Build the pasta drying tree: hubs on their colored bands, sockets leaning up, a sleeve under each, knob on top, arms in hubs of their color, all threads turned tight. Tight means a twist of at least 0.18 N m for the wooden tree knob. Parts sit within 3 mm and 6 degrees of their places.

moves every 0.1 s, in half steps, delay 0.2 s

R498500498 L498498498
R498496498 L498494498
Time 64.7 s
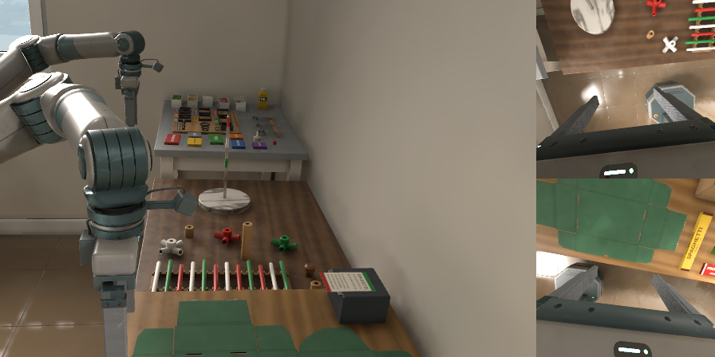C522 R457619387500600500518500402128e410557457 L401622632500600500517500402128e319570648

R498488498e502494498 L498488498e506488499
R498478498e502482498 L498476496e506478499
R498466496e504470498 L498464496e506464499
R498456496e504460498 L498454496e506456499
R498446496e502452498 L498444498e506448497
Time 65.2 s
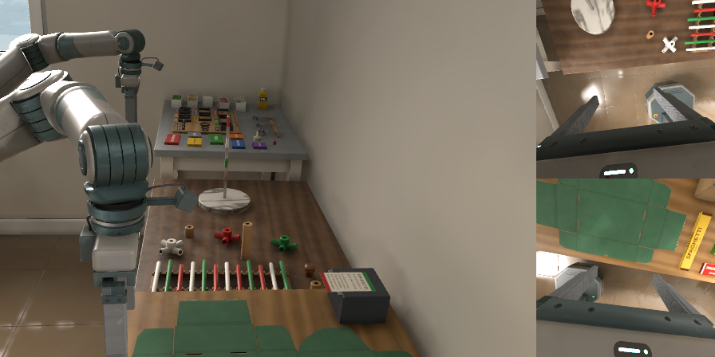C522 R457616387500600500518500402128e410554457 L401619632500600500517500402128e319567648

R498438498e500448496 L498436498e508444497
R498442498e502452498 L498440498e506446497
R500444498e502452498 L498442498e506448497
R500450498e502454498 L500446498e506448497
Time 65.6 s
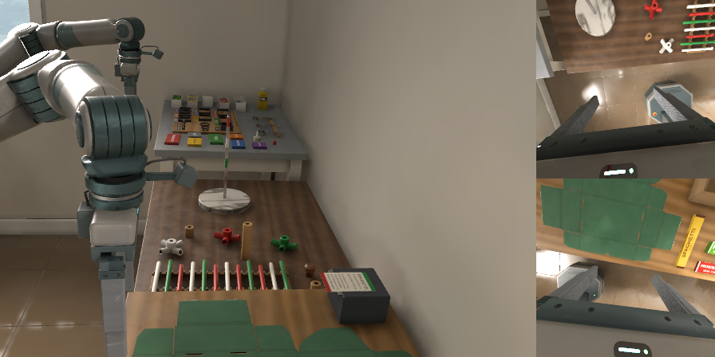C522 R457606387500600500518500402128e410544457 L401609632500600500517500402128e319557648

R500452498e502456498 L500450496e506450497
R498456496e504458498 L500454496e506454499
R498454496e504458498 L498452496e506452499
R498452496e504456500 L498450498e506452499
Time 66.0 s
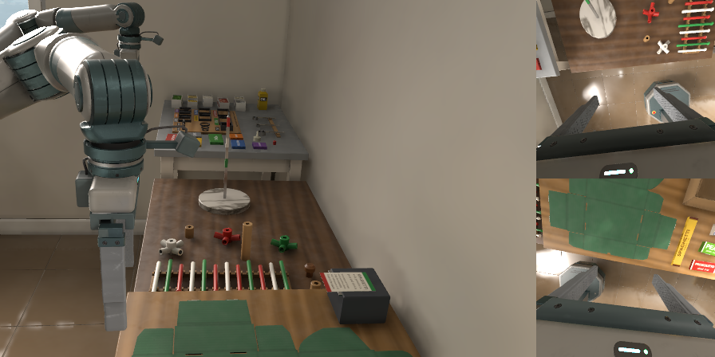C522 R457597387500600500518500402128e410535457 L401600632500600500517500402128e319548648

R498450498e502454500 L498448498e506448499
R498448498e502452500 L498446498e506448499
R498448498e502452498 L498446496e506448497
R498452496e502456498 L498450496e506450497
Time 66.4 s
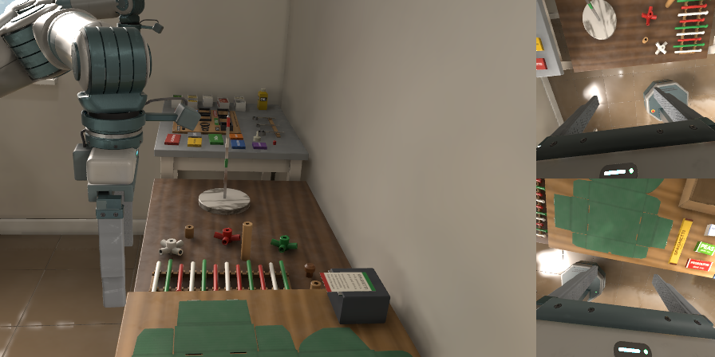C522 R457588387500600500518500402128e410526457 L401591632500600500517500402128e319539648

R498452496e502458498 L498450496e506452497
R498456496e504460498 L498452498e506454499
R498452498e504456498 L498450498e506452499
R498450498e504456500 L498450498e506450499
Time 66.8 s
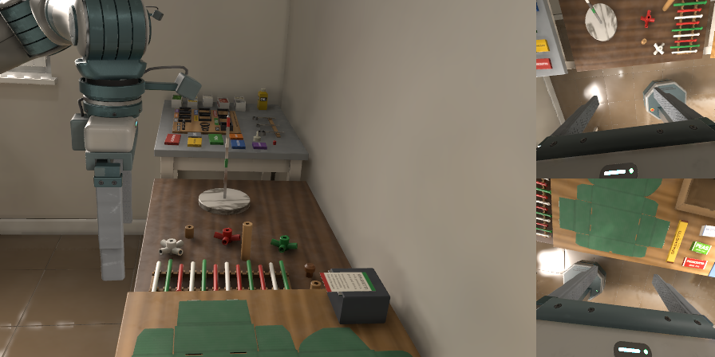C522 R457579387500600500518500402128e410517457 L401582632500600500517500402128e319531648

R498448498e502452498 L498446496e506448497
R498452496e502456498 L498450496e506450497
R498456496e504458498 L498452496e506454497
R498456496e504460500 L498454496e506454499
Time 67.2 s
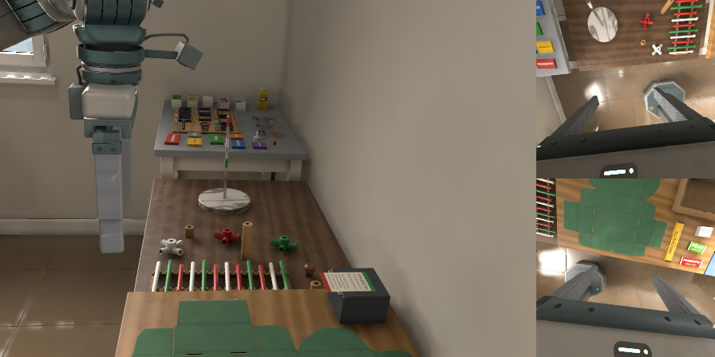C522 R457570387500600500518500402128e410508457 L401573632500600500517500402128e319521648

R498460498e504460500 L498460498e506454499
R498470498e504466502 L498468498e506460499
R498482498e504480500 L498480498
hold
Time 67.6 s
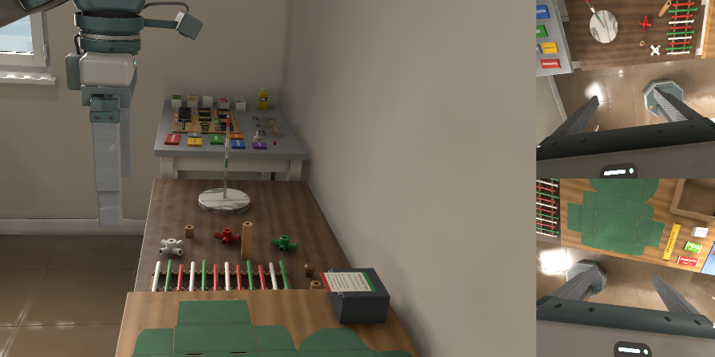C522 R457563387500600500518500402128e410500457 L401565632500600500517500402128e319514648

hold
hold
hold
hold
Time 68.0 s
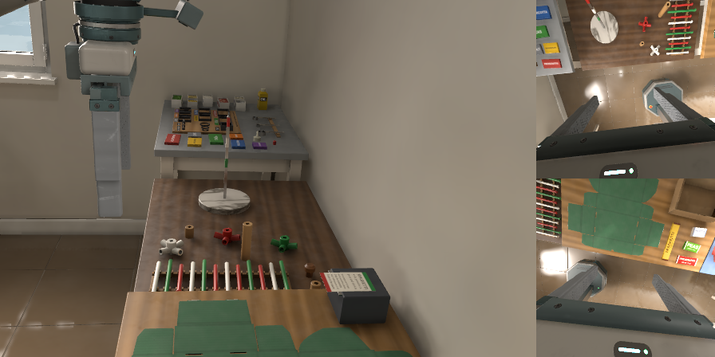C522 R457561387500600500518500402128e410499457 L401564632500600500517500402128e319512648

hold
R498498496 L498496496
R497500494
R495502491498502502500
R492506485496502502500
R489508479493502505500
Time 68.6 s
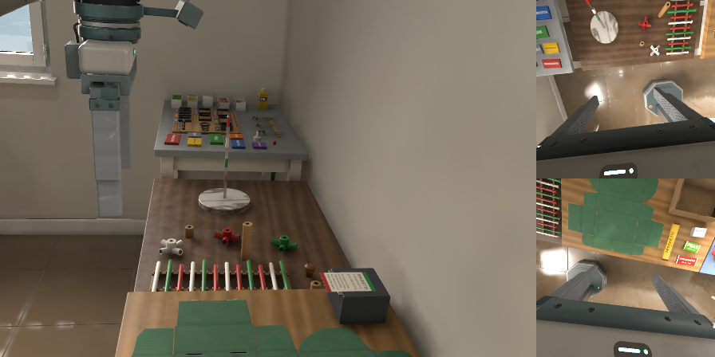C522 R457561387500600500518500402128e410499457 L401564632500600500517500402128e319512648

R487508475491504505500
R484510472491504505500e514528502
R480512468489504507500
R477514462487504510500
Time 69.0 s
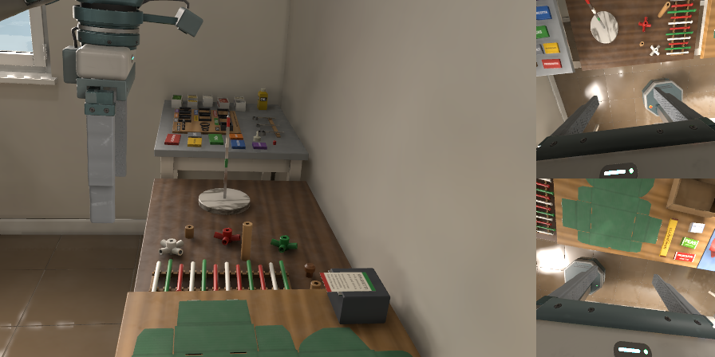C522 R455563384497600495515496401128e412502458 L401564632500600500517500402128e319512648

R477514458483506510500
R472514455481506510500e519544504
R470514453481506512500e519550504
R468512451479508513500e520554502
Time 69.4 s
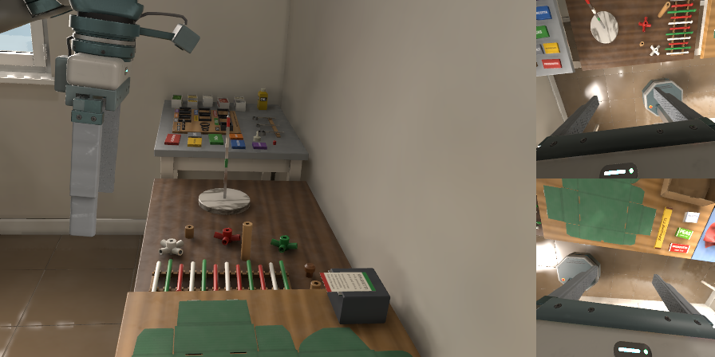C522 R452565377491599487513488402128e414508458 L401564632500600500517500402128e319512648

R465510448478508515500e520554500
R463506446476508515500e519558504
R461504446474506517500e519562504
R459502445472506517500e519570504
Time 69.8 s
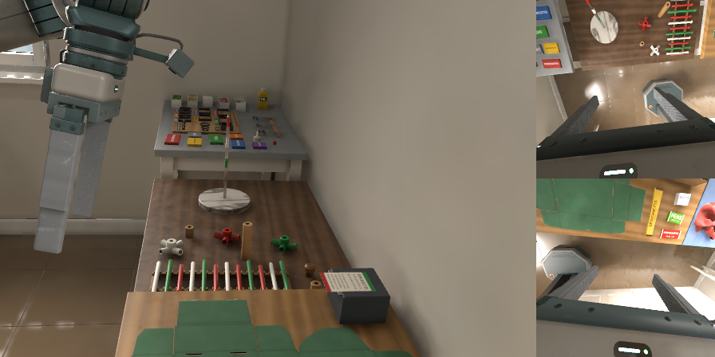C522 R446568368481595474510476404128e418517459 L401564632500600500517500402128e319512648

R459496445470506520500e517572504
R457492447468506520500e515574504
R458486449466506520500e513578505
R458480453464504522500e511582505
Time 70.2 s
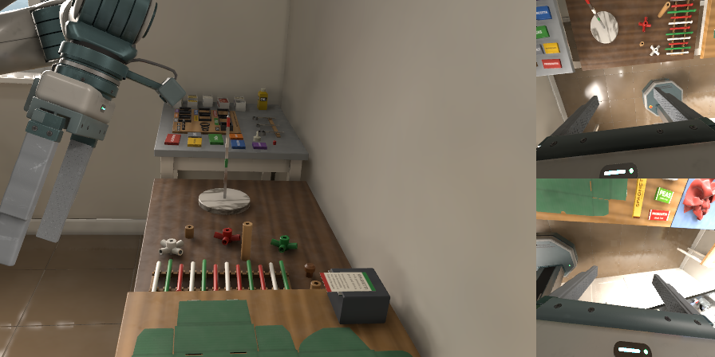C522 R439568359470586459510460409128e421530459 L401564632500600500517500402128e319512648

R460472454462504523500e507586507
R463468460463504525500e506592501
R464464466461502525500e502594504
R468458472459502525500e498600502
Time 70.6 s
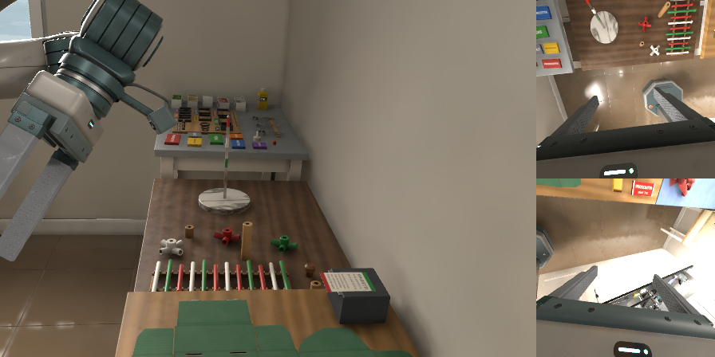C522 R431564351457570442514442420128e422544461 L401564632500600500517500402128e319512648

R473452479459500527500e494598503
R478448487457500527500e490600501
R483446496457498529500e486604500
R489438505455496532500e482606498
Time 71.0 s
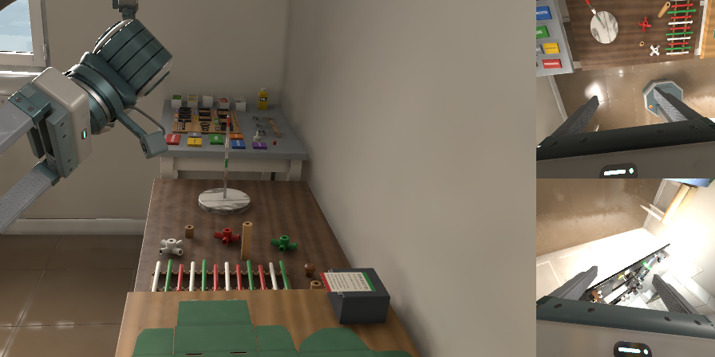C522 R426556346448545428525427437128e421562461 L401564632500600500517500402128e319512648

R493430513454496534500e477608493
R495420523450498540500
R498408534447500549500
R504396548444504557500
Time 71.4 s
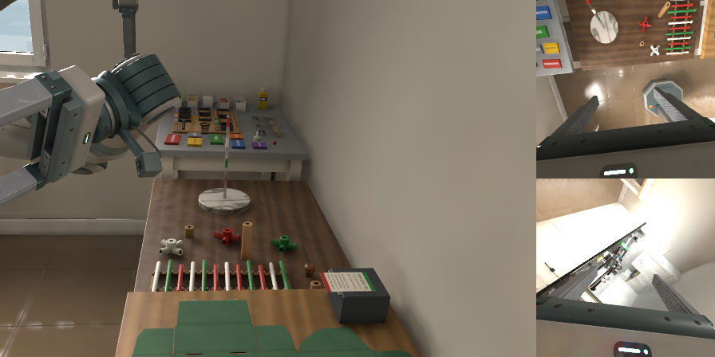C522 R425544348444511418542418460128e417581461 L401564632500600500517500402128e319512648

R513386557446508567500e462610456
R528380561451512576500e460610434
R539384558458516584500e459604414
R546394551466522585500e462590404
